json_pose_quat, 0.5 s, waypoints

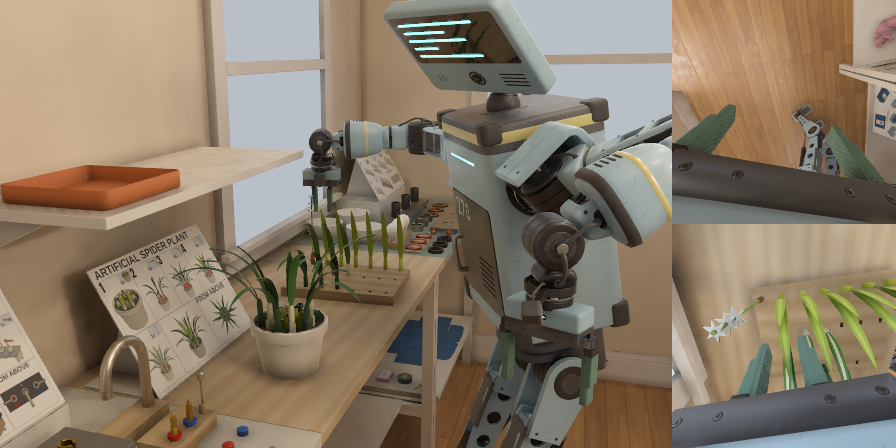R 357 -667 227, -1 -3 -100, -96 29 0, 31. L 137 524 227, -1 2 -100, 63 -78 -2, 110. Base. Camera 517 1375 686, -9 -97 -24, -99 10 -2
{"right": {"position": [0.357, -0.667, 0.227], "rotation": [0.013, 0.597, -0.802, 0.010], "gripper": 0.031}, "left": {"position": [0.137, 0.524, 0.227], "rotation": [0.011, -0.943, -0.334, 0.000], "gripper": 0.110}, "base": [0.000, 0.000, 0.000]}

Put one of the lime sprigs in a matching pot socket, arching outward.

{"right": {"position": [0.357, -0.669, 0.175], "rotation": [0.016, 0.597, -0.802, 0.009]}}
